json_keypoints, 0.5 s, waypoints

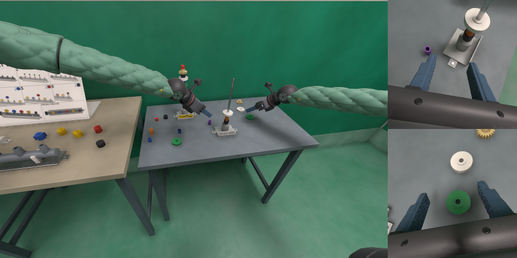R 831 -496 74, 63 33 -71, 46 -89 0, 76. L 740 -186 143, 20 -68 -70, -96 -29 0, 49. Camera 146 -19 545, 76 -13 -64, -18 -98 0
{"right": {"points": [755.8, -534.7, 159.2, 809.1, -453.0, 74.3, 853.3, -538.3, 74.5]}, "left": {"points": [716.4, -104.7, 227.2, 707.4, -196.3, 142.8, 773.2, -176.7, 142.5]}}

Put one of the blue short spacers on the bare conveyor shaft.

{"right": {"points": [756.1, -535.1, 158.5, 809.4, -453.5, 73.7, 853.6, -538.7, 73.8]}, "left": {"points": [734.6, -4.1, 178.0, 736.2, -94.8, 93.3, 795.3, -71.2, 93.1]}}
